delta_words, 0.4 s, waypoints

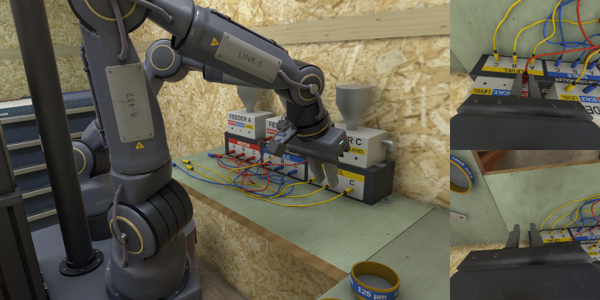R 193 261 613, 33 90 26, -61 -1 79, 22. L 234 276 839, 33 91 25, -61 1 79, 12. Base. Camera 1180, -1 30 96, 100 5 0

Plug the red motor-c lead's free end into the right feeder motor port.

R right 0 open 1 L right 18 up 2 away 14 tipaway 1 tipright 1 close 12
